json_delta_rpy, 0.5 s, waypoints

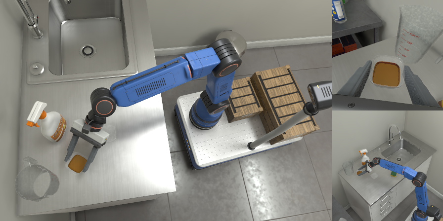R 1043 180 989, 56 57 -61, 71 -70 0, 70. Camera 849 400 2037, -18 -31 -93, -96 27 9

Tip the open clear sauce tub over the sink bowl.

{"arm": {"position": {"x": -46.4, "y": -90.7, "z": 10.0}, "rotation": {"roll": 0.1, "pitch": -0.1, "yaw": 0.4}, "grip": 0.54}}
